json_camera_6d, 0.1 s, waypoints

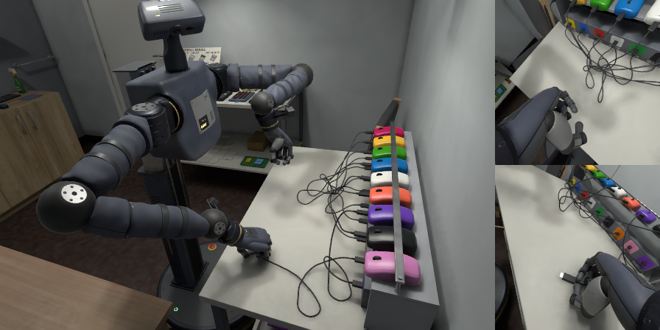R 28 262 881, 10 79 60, 95 -26 19, 0, tips 17 35 105, 19 56 108, 7 43 74, -10 41 65, -22 39 59. L 112 4 1026, -10 99 5, -71 -4 -70, 10, tips 17 -30 107, 18 -65 108, 6 -44 74, -10 -40 66, -21 -39 59. Base. Camera 672, -8 -86 -51
{"right": {"position": [0.028, 0.262, 0.881], "rotation": [-0.310, -0.552, 0.774, 0.946, -0.262, 0.193], "gripper": 0.000, "thumb": [0.017, 0.035, 0.105], "index": [0.019, 0.056, 0.108], "middle": [0.007, 0.043, 0.074], "ring": [-0.010, 0.041, 0.065], "little": [-0.022, 0.039, 0.059]}, "left": {"position": [0.112, 0.004, 1.026], "rotation": [0.695, 0.104, -0.711, -0.712, -0.036, -0.701], "gripper": 0.010, "thumb": [0.017, -0.030, 0.107], "index": [0.018, -0.065, 0.108], "middle": [0.006, -0.044, 0.074], "ring": [-0.010, -0.040, 0.066], "little": [-0.021, -0.039, 0.059]}, "base": [0.000, 0.000, 0.000]}

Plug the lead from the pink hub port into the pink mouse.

{"right": {"position": [0.027, 0.268, 0.882], "rotation": [-0.309, -0.554, 0.773, 0.947, -0.256, 0.194], "gripper": 0.000, "thumb": [0.018, 0.036, 0.105], "index": [0.019, 0.053, 0.107], "middle": [0.006, 0.043, 0.074], "ring": [-0.010, 0.041, 0.066], "little": [-0.021, 0.039, 0.059]}, "left": {"position": [0.114, 0.004, 1.026], "rotation": [0.692, 0.103, -0.714, -0.716, -0.032, -0.698], "gripper": 0.010, "thumb": [0.017, -0.029, 0.107], "index": [0.017, -0.066, 0.107], "middle": [0.006, -0.044, 0.074], "ring": [-0.010, -0.040, 0.066], "little": [-0.021, -0.040, 0.059]}, "base": [0.000, 0.000, 0.000]}
